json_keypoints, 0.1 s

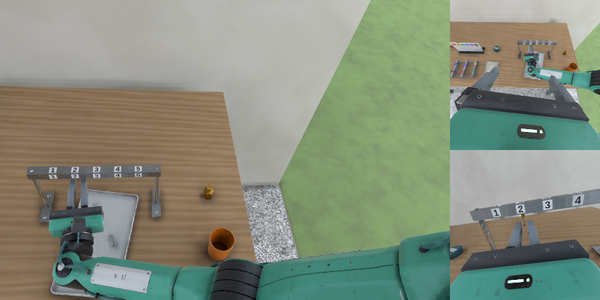R 775 -235 120, 68 -73 9, -73 -68 1, 14. L 566 89 458, 49 -60 -63, -83 -54 -14, 110. Camera 327 65 902, 21 -61 -77, -85 -50 16
{"right": {"points": [693.5, -147.6, 109.5, 787.4, -223.6, 119.9, 762.5, -246.7, 120.2]}, "left": {"points": [507.4, 160.5, 533.9, 512.5, 53.5, 449.3, 620.5, 123.7, 466.9]}}

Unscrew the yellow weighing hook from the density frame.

{"right": {"points": [681.8, -143.7, 109.9, 778.6, -215.9, 120.4, 754.6, -240.0, 120.6]}, "left": {"points": [506.9, 160.3, 534.1, 512.1, 53.4, 449.5, 620.1, 123.5, 467.3]}}
